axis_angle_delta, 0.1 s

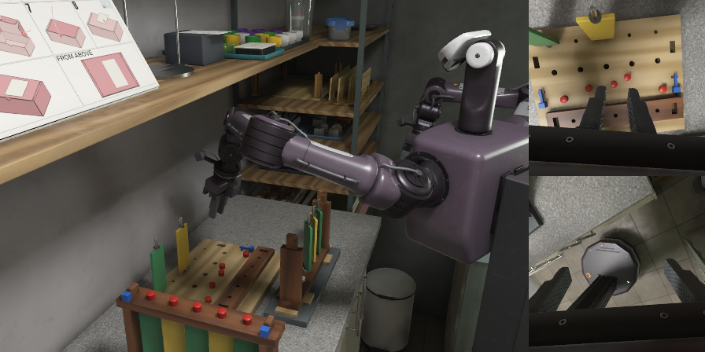R 440 -344 232, 5 29 -96, 11 -95 -28, 110. L 574 365 231, 27 9 -96, 33 -94 0, 25. Base. Camera -476 1026 828, 73 -58 -37, -62 -78 0

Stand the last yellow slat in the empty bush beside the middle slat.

right position: 0.0 0.0 0.0
left position: 3.6 3.8 -0.3; rotation: 0.00 0.02 -1.00 5.2
